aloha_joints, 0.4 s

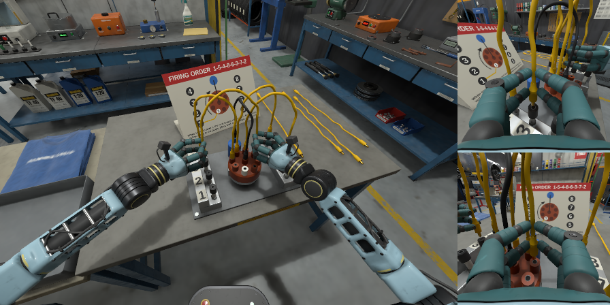R joints 2 35 -22 118 54 -15 71, 540 -95 186, 78 62 -4, 62 -78 0, 3, tips 19 -11 130, 19 8 128, -19 12 130, -19 -13 130. L joints 6 50 -31 124 30 -12 106, 505 87 186, 74 -67 -10, -67 -74 3, 3, tips 19 9 130, 19 -10 130, -19 -14 131, -19 13 131. Torso joints 754. Base. Head 0 49. Camera 131 0 591, 66 0 -75, 0 -100 0
[0.098, 0.873, -0.547, 2.167, 0.525, -0.202, 1.854, 0.03, 0.019, 0.009, 0.130, 0.019, -0.010, 0.130, -0.019, -0.014, 0.131, -0.019, 0.013, 0.131, 0.033, 0.612, -0.381, 2.052, 0.940, -0.270, 1.235, 0.03, 0.019, -0.011, 0.130, 0.019, 0.008, 0.128, -0.019, 0.012, 0.130, -0.019, -0.013, 0.130, 0.754, 0.000, 0.000, 0.000, -0.002, 0.851]

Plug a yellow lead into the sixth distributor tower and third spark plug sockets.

[0.097, 0.870, -0.548, 2.167, 0.523, -0.204, 1.853, 0.00, 0.019, 0.006, 0.129, 0.019, -0.003, 0.127, -0.019, -0.006, 0.128, -0.019, 0.003, 0.127, 0.039, 0.618, -0.385, 2.045, 0.948, -0.265, 1.232, 0.00, 0.019, 0.009, 0.119, 0.019, -0.020, 0.110, -0.019, -0.022, 0.108, -0.019, 0.021, 0.108, 0.754, 0.000, 0.000, 0.000, -0.002, 0.851]
